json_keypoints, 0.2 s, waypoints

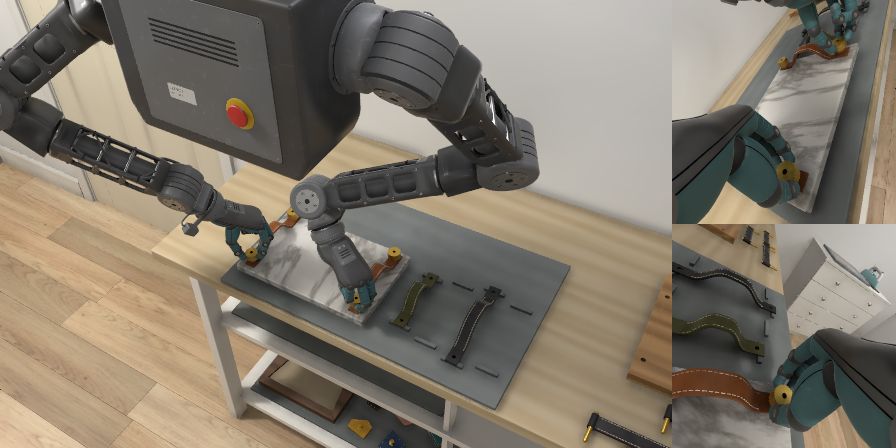R 73 -123 58, 0 0 -100, -40 -92 0, 20, tips 15 30 124, 24 63 125, 6 65 125, -10 42 58. L 69 132 58, 1 0 -100, -73 68 -1, 19, tips 16 -29 125, 24 -63 126, 6 -63 125, -10 -42 58. Base. Camera -665 -621 1094, 59 43 -69, 54 -84 -6
{"right": {"points": [73.1, -123.2, 178.0, 80.4, -105.2, 57.9, 64.7, -141.4, 58.1], "thumb": [14.7, 29.8, 124.3], "index": [24.1, 63.4, 125.3], "middle": [5.5, 65.1, 125.3], "ring": [-10.0, 41.9, 58.1]}, "left": {"points": [67.7, 131.6, 177.6, 54.6, 144.9, 57.5, 83.1, 118.4, 57.8], "thumb": [15.6, -29.1, 124.6], "index": [24.1, -62.8, 125.5], "middle": [6.4, -63.0, 124.6], "ring": [-10.0, -42.2, 58.1]}, "base": [0.0, 0.0, 0.000]}

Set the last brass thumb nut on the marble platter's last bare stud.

{"right": {"points": [73.1, -123.2, 176.5, 78.5, -112.6, 56.5, 66.7, -133.9, 56.6], "thumb": [15.4, 40.0, 121.7], "index": [23.8, 59.0, 124.3], "middle": [5.4, 59.3, 123.4], "ring": [-10.0, 42.9, 56.2]}, "left": {"points": [67.3, 131.8, 176.7, 61.6, 140.3, 56.5, 76.9, 122.0, 56.9], "thumb": [16.7, -42.1, 121.0], "index": [22.5, -56.1, 123.4], "middle": [6.3, -57.8, 122.6], "ring": [-10.0, -43.2, 56.5]}, "base": [0.0, 0.1, 0.000]}
